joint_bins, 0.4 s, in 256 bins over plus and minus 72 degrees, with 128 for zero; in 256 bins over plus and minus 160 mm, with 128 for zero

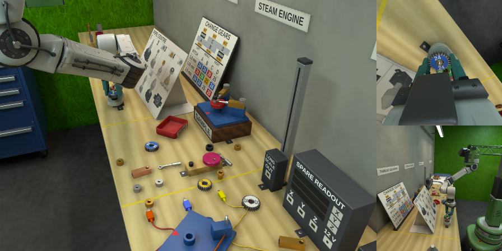R joints -24 59 -74 69 -125 92 34, 588 495 63, 0 0 -100, -81 58 0, 51. Torso joints 527. Base. Camera 477 -788 683, 29 79 -54, 94 -34 0

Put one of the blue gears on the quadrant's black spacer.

128 128 128 128 128 128 128 178 128 128 128 128
